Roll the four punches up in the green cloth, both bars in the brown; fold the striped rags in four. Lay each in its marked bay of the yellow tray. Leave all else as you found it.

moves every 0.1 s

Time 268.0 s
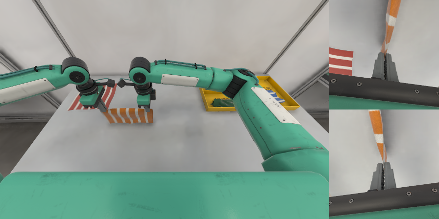C552 R483608338500600500501500600003e575568338 L429609337500600499499499400003e352553284 E500552

R501509511498500501500 L501509511498500500500
R501508513497500501500 L501508513497500500500
R501507514496500500500 L501507514496500500500
R501507515495500500500e498502500 L500506515495500500500e510499514
R501506515495499500500 L501506515495500500500
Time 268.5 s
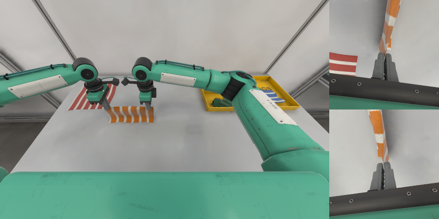C552 R483613346500600493501507600003e574570337 L429614344500600492499492400003e356553291 E500552

R501506516494499500500 L501505515495500500500
R501506515493500500500 L501506515493500500500
R501507514493500500500 L501508515493500500500
R501508514492500500500 L501508514492500500500
R500509514492500500500 L500508514492500500500
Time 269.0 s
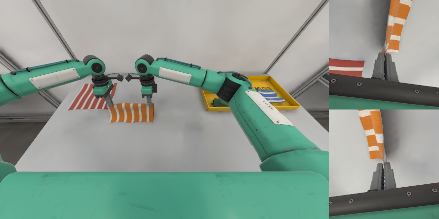C552 R484617355500598479500521598003e571573337 L429618353500598479499479402003e362555300 E500552

R500509514491500500500 L501509514491500500500
R501509514491500500500 L501509513491500500500
R501509514491500501500 L501509513491500501500
R501509513491500500500 L501509513491500501500
R501509512491500500500 L501509513491500500500
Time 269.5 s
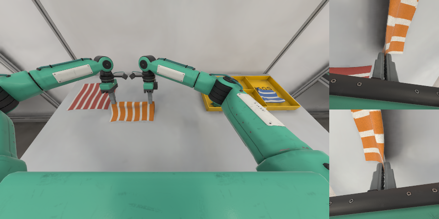C552 R484623363500592461500539592003e563576336 L429624361499592461500461408003e371558310 E500552

R500509511491500500500 L500508512491500500500
R501508510492500500500 L500507510492500500500
R501506509493500500500 L501506508493500500500e519504516
R501506508494500500500 L501506507493500500500
R501506507494500500500 L501505508493500501500
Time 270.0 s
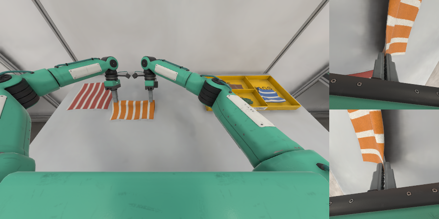C552 R483627369500585447500553585003e553577335 L429627367500585447500447415003e381561318 E500552

R501506508493500500500 L501506508493500501500
R501506507493500500500 L501506507493500500500
R500506507494500499500 L500506506494500500500
R501505505495500499500 L501505505495500500500e520503512
R501501501497500500500 L501502502497500500500e514500508
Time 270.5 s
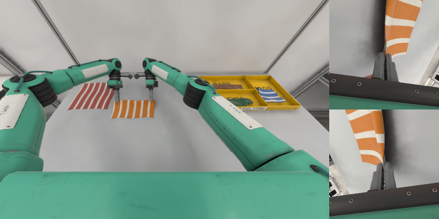C552 R483631374500577436500564577003e535575331 L429632371500577436500436423003e390564324 E500552

R502499498 Le507501504
L501499499
hold
hold
hold
hold
